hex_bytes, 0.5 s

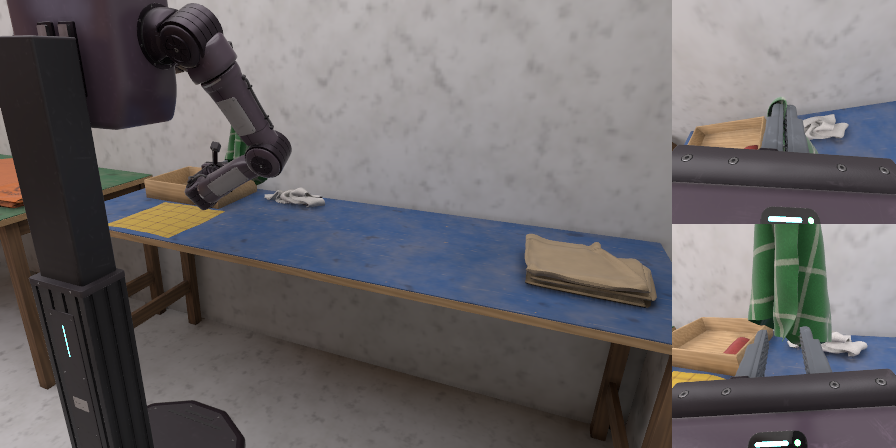R -346 341 1498, 13 0 99, 99 0 -13, 34. L -312 101 1567, 29 34 90, 86 32 -40, 2. Base. Camera 576, 0 35 94, 100 0 0

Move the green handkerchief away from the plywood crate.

7F58099057F18017FDB1A800800800800800800F6F800800800
